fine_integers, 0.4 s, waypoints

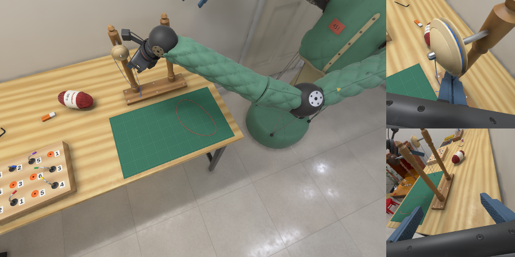R 617 -536 1066, 89 19 -42, 13 -98 -17, 110. L 1031 -335 1054, 44 -58 -68, -80 -60 0, 1. Camera 1139 219 1572, -26 -35 -90, -83 56 3
61701,-53573,106614,-24783,-277,-15490,11000,103133,-33468,105428,23203,-11660,10050,76

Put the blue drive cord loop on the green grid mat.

61702,-53599,106597,-24786,-287,-15505,11000,103053,-33070,105698,23202,-11656,10048,0
